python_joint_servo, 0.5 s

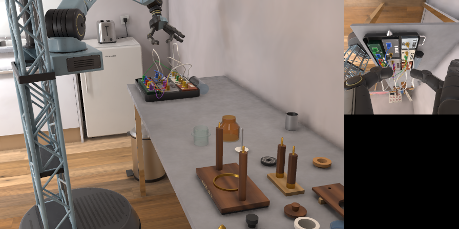R joints -57 66 -36 54 9 88 48, 709 451 239, -7 -52 -85, 96 -26 8, 39, tips 0 -32 158, 30 122 159, 0 30 160, -30 125 157. Torso joints 576. Base. Camera -250 -1659 599, 41 85 -33, 90 -44 -3
arm.servo_j([-0.989, 1.151, -0.631, 0.944, 0.158, 1.534, 0.832])
arm.gripper.move(0.039)
arm.move_thumb(0.000, -0.032, 0.158)
arm.move_index(0.030, 0.122, 0.159)
arm.move_middle(0.000, 0.030, 0.160)
arm.move_ring(-0.030, 0.125, 0.157)
torso.move(0.576)
base.move(0.000, 0.000, 0.000)

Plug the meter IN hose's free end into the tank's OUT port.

arm.servo_j([-1.235, 0.880, -0.802, 1.366, 0.277, 1.348, 0.612])
arm.gripper.move(0.069)
arm.move_thumb(0.000, -0.047, 0.174)
arm.move_index(0.030, 0.125, 0.157)
arm.move_middle(0.000, 0.045, 0.176)
